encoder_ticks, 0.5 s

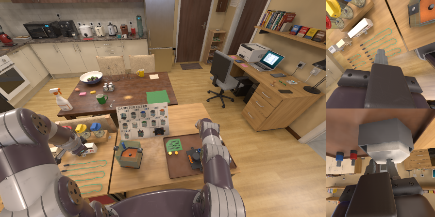R joints 20 94 -1 48 -62 50 -62, 518 -511 823, -11 -67 -73, 99 -6 -10, 34. L joints 28 12 31 107 0 13 -71, 415 379 1052, 26 14 -95, -64 -71 -28, 0. Torso joints 809. Base. Camera 25 -12 1690, 71 -10 -69, -14 -99 0
2272,3123,2035,2592,1347,2616,1342,34,2370,2185,2395,3264,2046,2196,1243,0,809,0,0,2048

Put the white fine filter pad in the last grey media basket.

2274,3123,2034,2592,1354,2613,1334,49,2370,2185,2395,3264,2046,2196,1243,0,809,0,0,2048
